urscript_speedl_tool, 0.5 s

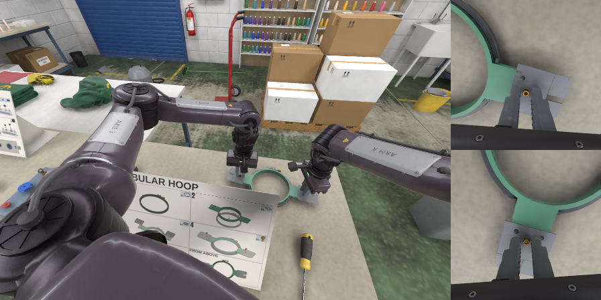R 299 582 345, 0 100 0, -5 0 100, 13. L 61 582 423, 0 100 0, -99 0 13, 13. Base. Head 34 46. Camera 624, 0 72 69, 100 0 0

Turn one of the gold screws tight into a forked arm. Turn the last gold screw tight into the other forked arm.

speedl(in_tool([-0.002, 0.003, 0.017, 0.00, 0.00, 0.00]), a=5) # right
rq_move(226) # right
speedl(in_tool([-0.004, 0.001, 0.016, 0.00, 0.00, 0.00]), a=5) # left
rq_move(225) # left
set_base([0.000, 0.000, 0.000])
set_head([0.00, 0.00])
